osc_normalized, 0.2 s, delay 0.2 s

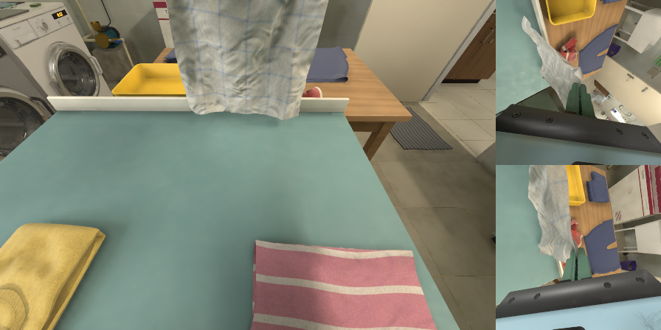R 713 -129 1134, 58 32 -75, 79 0 61, 2. L 713 131 1135, 54 -50 -68, 72 -15 68, 2. Base. Head 0 48. Camera 239 0 1149, 67 0 -74, 0 -100 0

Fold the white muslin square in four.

[-0.073, -0.001, -0.070, 0.000, 0.015, -0.001, 1.00, -0.071, 0.001, -0.072, 0.002, 0.007, 0.000, 1.00, 0.000, 0.000, 0.000, 0.000, 0.000]
